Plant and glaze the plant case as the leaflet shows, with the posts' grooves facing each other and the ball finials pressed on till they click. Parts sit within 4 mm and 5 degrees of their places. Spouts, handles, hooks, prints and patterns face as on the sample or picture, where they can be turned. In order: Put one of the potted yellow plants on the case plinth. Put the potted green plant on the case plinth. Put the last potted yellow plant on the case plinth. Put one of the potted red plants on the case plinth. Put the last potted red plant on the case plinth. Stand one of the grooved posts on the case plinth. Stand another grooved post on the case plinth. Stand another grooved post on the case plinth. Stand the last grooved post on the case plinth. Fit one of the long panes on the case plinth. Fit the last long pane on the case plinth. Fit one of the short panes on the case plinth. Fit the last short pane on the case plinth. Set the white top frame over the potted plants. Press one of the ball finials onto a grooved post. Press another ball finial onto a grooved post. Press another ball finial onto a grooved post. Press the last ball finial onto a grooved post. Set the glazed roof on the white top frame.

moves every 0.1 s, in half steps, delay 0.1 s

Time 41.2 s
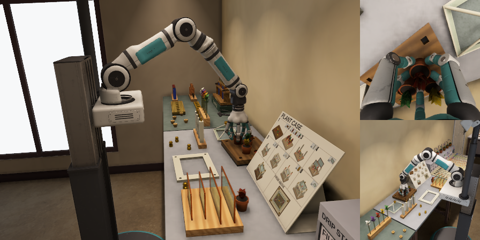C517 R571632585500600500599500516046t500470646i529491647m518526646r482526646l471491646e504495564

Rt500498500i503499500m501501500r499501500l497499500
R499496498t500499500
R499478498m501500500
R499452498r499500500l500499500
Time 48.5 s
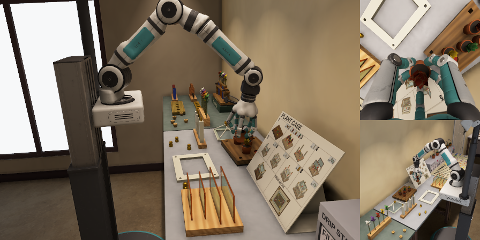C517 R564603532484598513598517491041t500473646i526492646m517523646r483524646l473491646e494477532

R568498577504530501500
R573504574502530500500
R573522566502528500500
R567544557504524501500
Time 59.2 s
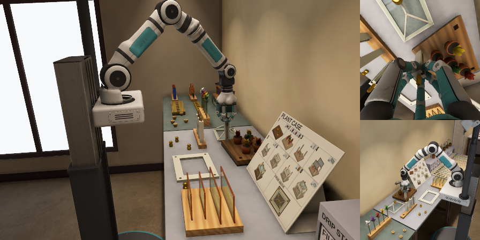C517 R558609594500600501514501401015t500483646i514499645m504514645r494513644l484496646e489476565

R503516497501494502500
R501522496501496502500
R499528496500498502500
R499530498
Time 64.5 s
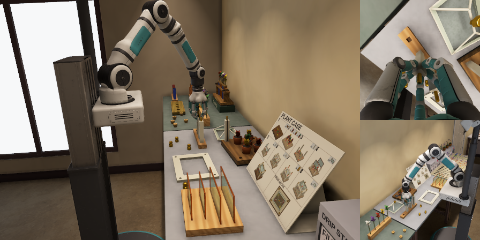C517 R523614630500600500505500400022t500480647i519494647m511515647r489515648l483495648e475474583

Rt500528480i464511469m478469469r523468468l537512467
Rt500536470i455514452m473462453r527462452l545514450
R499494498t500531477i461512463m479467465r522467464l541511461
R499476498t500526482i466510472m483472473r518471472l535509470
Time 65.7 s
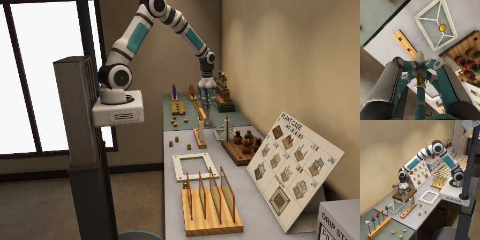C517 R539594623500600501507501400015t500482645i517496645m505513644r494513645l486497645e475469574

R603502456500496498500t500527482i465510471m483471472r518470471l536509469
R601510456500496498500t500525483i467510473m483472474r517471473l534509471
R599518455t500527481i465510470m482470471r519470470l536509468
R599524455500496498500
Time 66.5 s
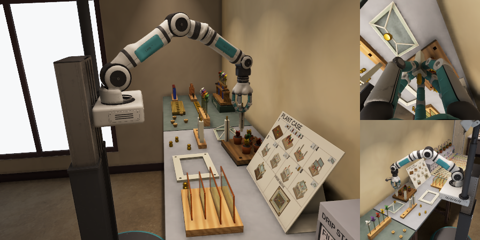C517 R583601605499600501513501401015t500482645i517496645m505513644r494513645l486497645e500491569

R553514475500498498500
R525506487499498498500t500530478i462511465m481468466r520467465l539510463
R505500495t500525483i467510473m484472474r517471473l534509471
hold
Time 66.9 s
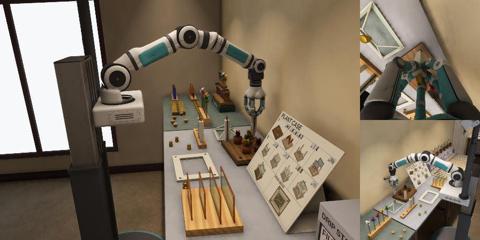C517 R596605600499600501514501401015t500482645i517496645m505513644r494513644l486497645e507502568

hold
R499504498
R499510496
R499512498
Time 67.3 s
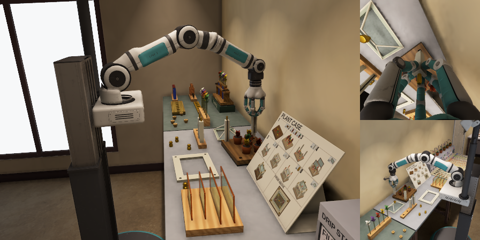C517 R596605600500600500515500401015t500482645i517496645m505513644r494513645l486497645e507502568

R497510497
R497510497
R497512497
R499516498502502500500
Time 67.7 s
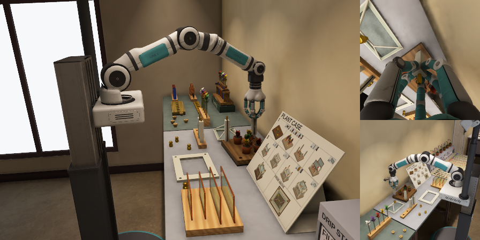C517 R596608600500600500514500401015t500482645i517496645m505513644r494513645l486497645e508504568

R497522495504502499500
R497530495t500529480i463511467m481469469r520468468l538510466
R497534495t500532476i460512461m479466463r522466462l541511460
R497528497t500534472i457513456m478464457r523463456l544511454
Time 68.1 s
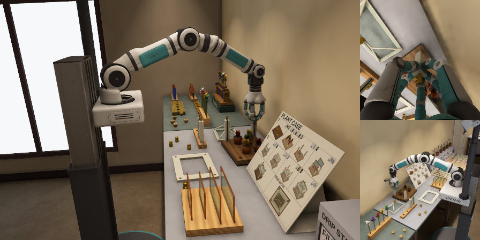C517 R596612599501600502514502401015t500482645i517496645m505513644r494513645l486497645e508505568

hold
R497512497
hold
hold
R497506497
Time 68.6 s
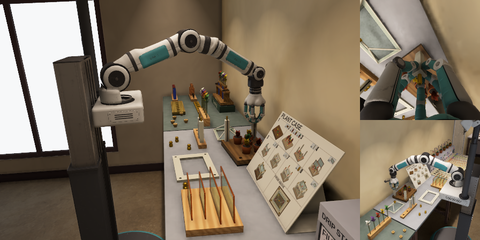C517 R596614599501600502514502401015t500482645i516496645m505513644r494513644l486498645e509507568

R497500497t500527481i464510469m482470470r519469469l536509468
R497498497500502500500t500510495i486504492m493488492r508488492l514504492
Rt500499500i499500500m500499500r500499500l501500500
Ri501500500m500501500r500501500l500499500
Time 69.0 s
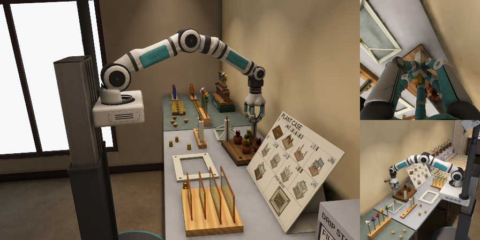C517 R596614599500600502513502401016t500481645i517496646m506513644r494513645l485497646e509506568

Rt500500499r500500499l500500499
Rt500500499m500500499r500500499l500500499
Rt500498499i501500499m501501499r499501499l498499499
Rt500497499i503499499m501502499r498502499l497499499
Rt500497500m501502500r499502500l497498500
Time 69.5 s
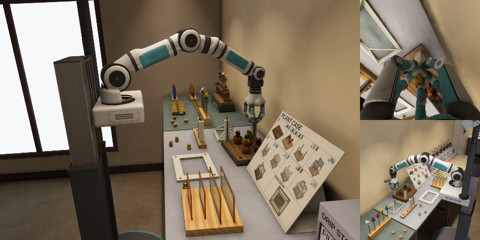C517 R596614599501600502513502401021t500479645i519495646m507515644r492515645l483497645e509506568

Rt500499500l498499500
R499494498t500499501i502498501m504503501r496503501l495497501
R499470498i502498501m506503502r495503501
R497444497t500497501i503498501m507504502r494504501l495497501
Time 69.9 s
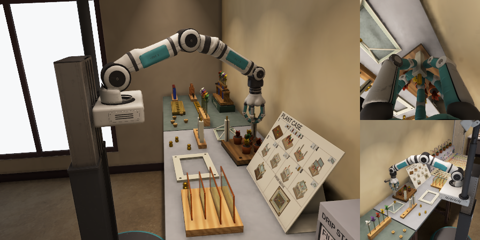C517 R596614599500600502513502401026t500476645i522494645m508517644r491517645l480495645e509506568

R488416497500494500500i503498501r496503501l496498501
R478404497500488500500t500498501m503503501
R462410497500478500500
R446430496500468500500
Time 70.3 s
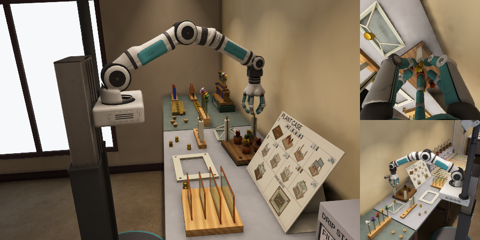C517 R594598599501600502517502401036t500473646i525492646m515521646r485521646l475493646e504496566

R439462496500464500500
R437488498500464500500l500499500
R437504498500464502500
R439506496500462500500
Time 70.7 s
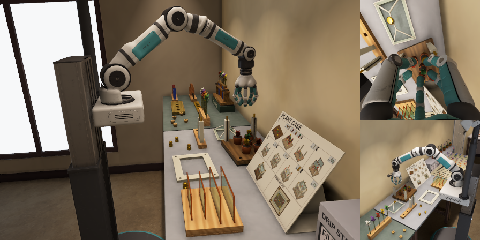C517 R582589599501600502541501409037t500473647i525492646m515522646r485521646l475492646e495482565

R437508496500462500500
R437506496498464500500
R437506496498464500500
R437508496500462500500
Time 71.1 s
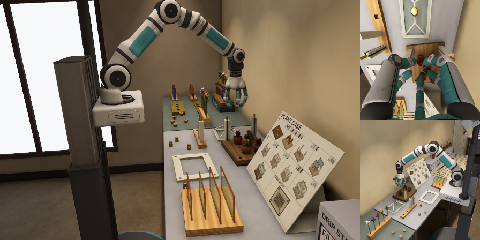C517 R568591598501600501565501424037t500473647i525492646m516522646r485521646l475492646e488475564

R437508498500462502500
R437508498500464502500
R437508496500464500500
R437508496500464500500
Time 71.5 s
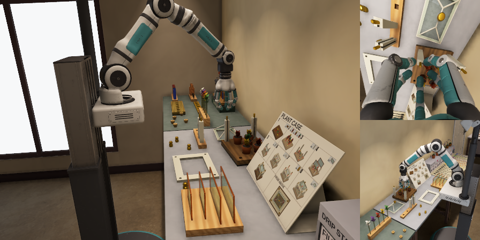C517 R555593598500600501583500445037t500473647i525492646m516522646r485521646l475492646e481469564

R437506496500464500500
R439506496500464500500
R439508496500462500500
R437508498500462500500
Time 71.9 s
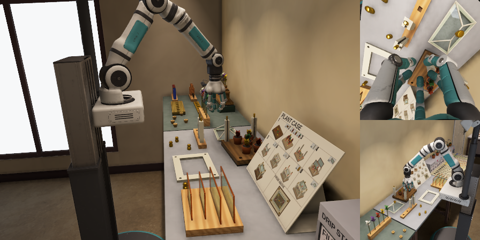C517 R542595598500600501595500469037t500473647i525492646m516522646r485521646l475492646e474464563

R437512496500464500500
R441514497500466500500
R451514497500472502500
R466510498500480502500
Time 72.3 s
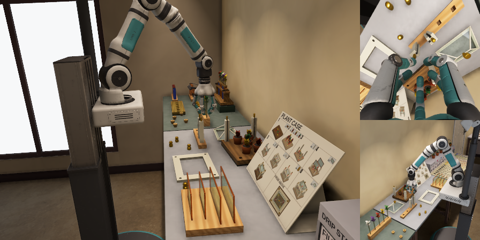C517 R529598598501600501600499496037t500473647i525492646m516522646r485521646l475492646e468461562

R482506498500490500500
hold
hold
hold
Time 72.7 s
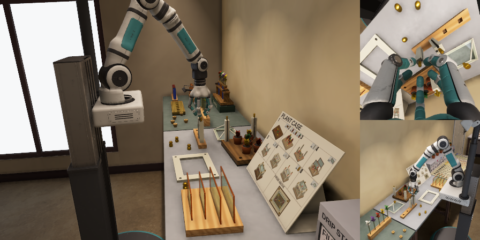C517 R525600598500600500600500506037t500473647i525492646m516522646r485521646l475491646e467460562

hold
hold
R497496495
hold
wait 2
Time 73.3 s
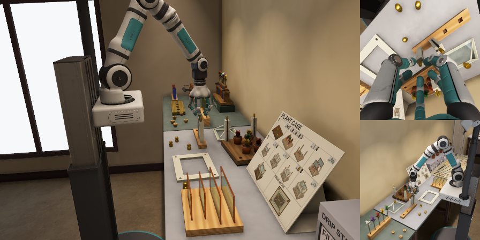C517 R525599597500600500600500506037t500473647i525492646m516522646r485521646l475491646e466460562

R499508498
R499528498
R500546500
R500556500
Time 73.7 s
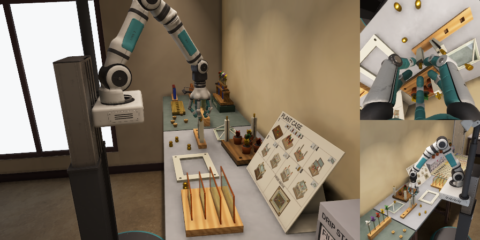C517 R525602597500600500600500506037t500473647i525492646m516522646r485521646l475491646e468461563

R499550498
R497536497500500500500
R497520497t500504500i497501500m498497500r501498500l503501500
R499508498t500505500i496502500m498496500r502497500l504502500
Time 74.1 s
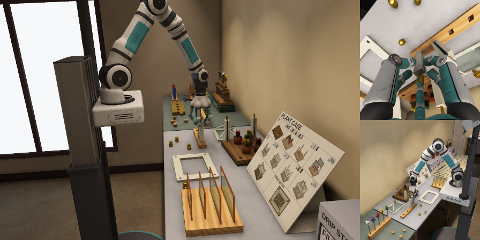C517 R525613598500600500600500506037t500473647i525492646m516522646r485521646l475492646e475466567

Rt500505500i496502500m497496500l504502500
Rt500505500i495502500m497496500r502497500l505502500
Rt500505500i495501500m497496500r502497500l505501500
Rt500505500i495501500m497496500r502497500l505501500
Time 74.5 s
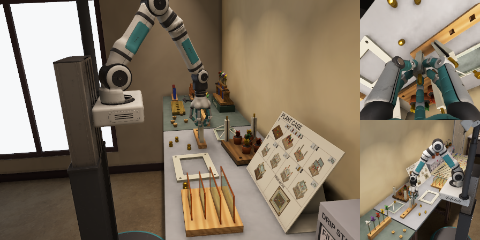C517 R525614597500600500600500506027t500480647i520494647m513517647r487518646l480494647e476467568

Rt500505500i495501500m498498500r502496500l505501500
Rt500500499i497501500m500500499r499500500l505502500
Rt500515491i481506488m488482487r511484489l519506488
Rt500528479i464512469m477468469r522470471l536512469
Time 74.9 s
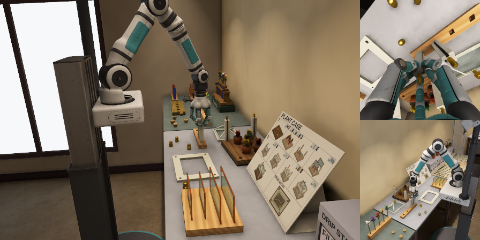C517 R525614597500600500600500506024t500481647i518494648m511517647r488517647l483495648e476467568

Rt500537469i455514451m472461453r527462454l544514451
Rt500536470i456513453m476462456r523463458l543513453
R499486498t500535471i457513455
R499468498l543513454
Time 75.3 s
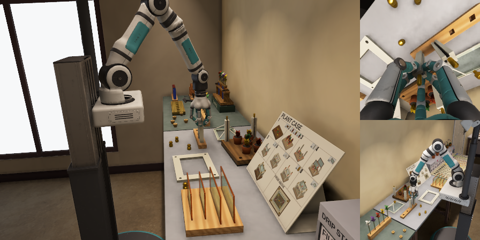C517 R525614597500600500600500506016t500484645i515499645m505515644r494515644l485496645e476467568

R504444493
R510422482500498500500
R525424461
R545444437500498500500
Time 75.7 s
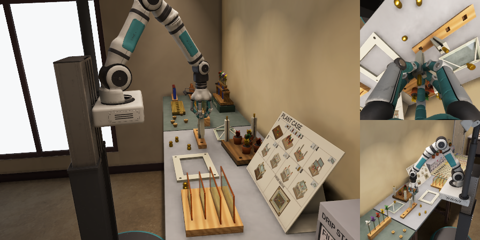C517 R526601595500600500600500507016t500484645i515499644m505515644r494515644l485496645e470462563

R560472417500496500500
R566494411
R566508409498496500500
R564516408498496500500
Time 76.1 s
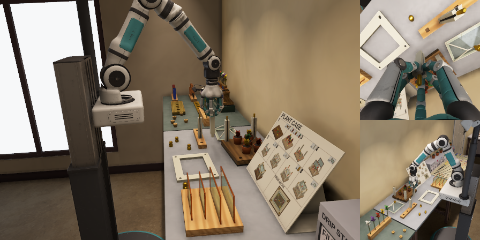C517 R540597578500600501600500509016t500484645i515499644m505515644r494515644l485496645e471461555

R564518408500496500500
R565518406500496500500
R564518408499496498500
R564518410499496498500
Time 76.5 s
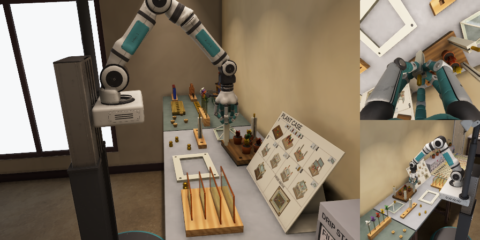C517 R554601558499600501599501512016t500484645i515499644m505515644r494515644l485496645e481466549

R557516421
R543514438498498500500
R526508461
R510502484500498498500
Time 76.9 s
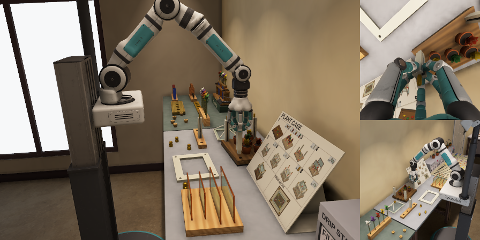C517 R565604543499600500599501514016t500484645i515499644m505515644r494515644l485496645e490472542

hold
hold
hold
R499504498
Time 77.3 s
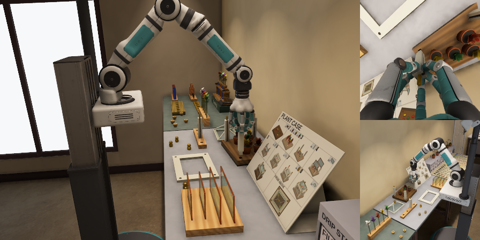C517 R566605542500600500599500515016t500484645i515499644m505515644r494515644l485496645e491473541

R499512498
R499514498
R499512498
R497512497
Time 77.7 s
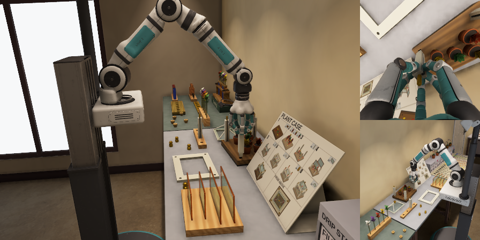C517 R566607542500600500599500515016t500484645i515499644m505515644r494515644l485496645e492474541

R496512499
R498516501498498500500
R499522504496496499500
R498530501
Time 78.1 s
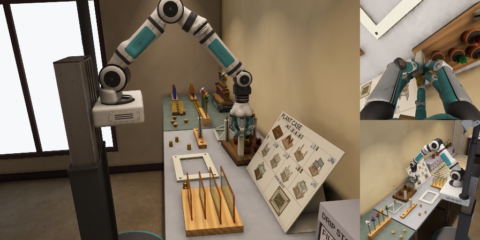C517 R566610542500600499599500516016t500484645i515499644m505515644r494515644l485496645e493476541

R496534499
R499526498
hold
R496512499
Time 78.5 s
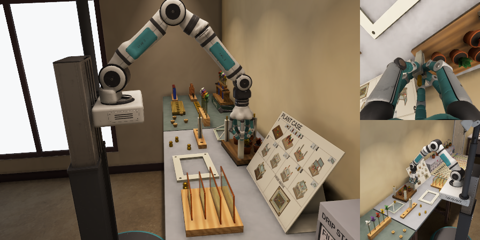C517 R566614542500600498599500516016t500484645i515500644m505515644r494515643l485496645e495478542

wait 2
R497506497
R497500497t500528480i465508470m482469470r518470472l536510469
R499498498t500510495i486503492m493487492r507488493l514504492
Rt500499500i499500500m500499500r500499500l501500500
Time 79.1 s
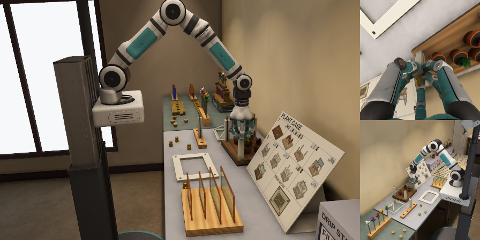C517 R566614542500600498599500516016t500484645i515500644m505515644r494515644l485496646e495478542

R497500497500500500500i501500500m500501500r500501500l500500499
Rt500500499m500500499l500500499
Rt500500499i500500499m500500499r500500499
Rt500498499i501499499m501501499r499501499l498500499
Rt500495500i505496500m504503500r496503500l494498500
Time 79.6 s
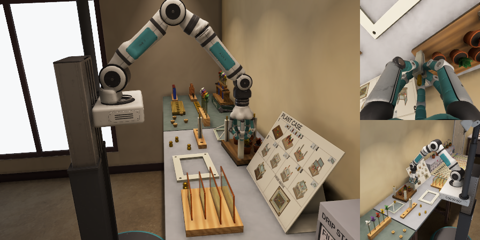C517 R566614542500600498599500516021t500481646i518499645m506517645r492517645l482495646e495478542

Rt500493501i507493501m507504501r495503502l493497501
Rt500495501m508503502r495502502
R498494500t500498501m505501502r496501502l498499501
R500472500i501499501
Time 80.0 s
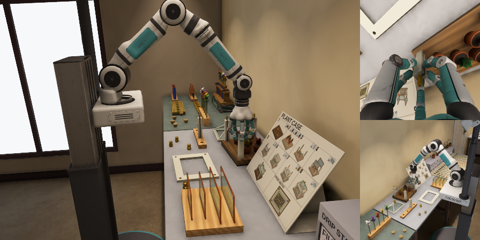C517 R566614542500600498599501516032t500475646i523494646m512520645r488520646l476493646e495478542

R498444500
R492418506500496500500r499501500
R486406517500490500500t500498500i501499500m501501500r498502500l498499500
R480410534500480500500
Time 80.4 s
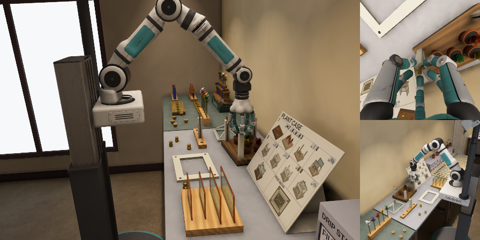C517 R566604543500600498598500517034t500475647i525493647m515521647r486520646l476492647e490472542

R470428551501470502500
R464460557501466502500
R462486559500464500500
R461502561500462500500
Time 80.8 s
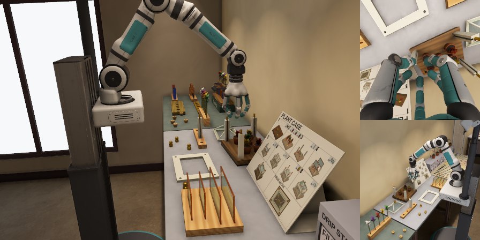C517 R560589553500600499593501536038t500473647i525492646m516521647r484522646l474492647e479464545

R461508561502462500500
R462510559502464500500
R462508559500464500500
R462508559500464502500
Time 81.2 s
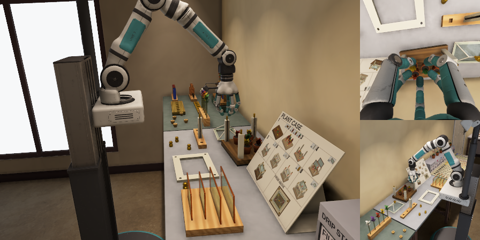C517 R552590566500600499580500560038t500473647i526492646m516522647r484522646l474492647e475462550

R461508561501464502500
R462508559502464500500
R462508559502462500500
R462508559502462500500
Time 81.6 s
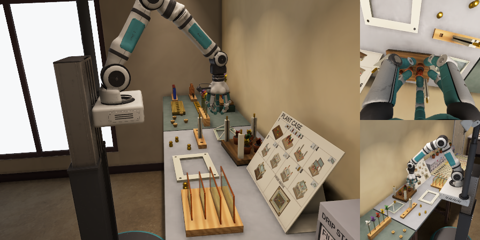C517 R544592580500600499560501580038t500473647i526492646m516522647r484522646l474492647e472462555

R462508559502464500500
R462506559502464500500
R462508559500464500500
R462510559500464500500
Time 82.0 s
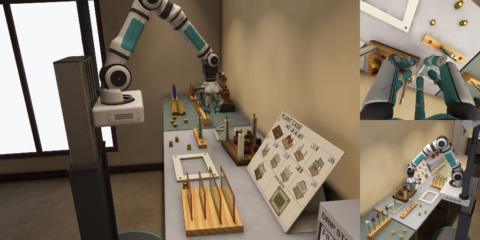C517 R536594593500600499536501593038t500473647i526492646m516522647r484522646l474492647e470461560

R462512559502464500500
R462514559502464500500
R465516555502466500500
R471514545502472500500
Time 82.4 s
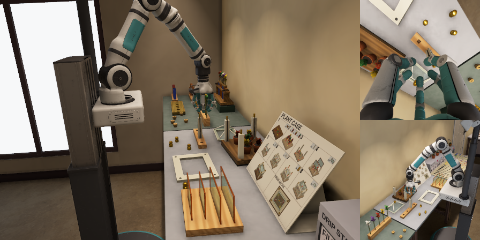C517 R528597606500600499509501600038t500473647i526492646m516522647r484522646l474492647e468462566

R479510530502480500500
R489506514500490500500
hold
R499498498
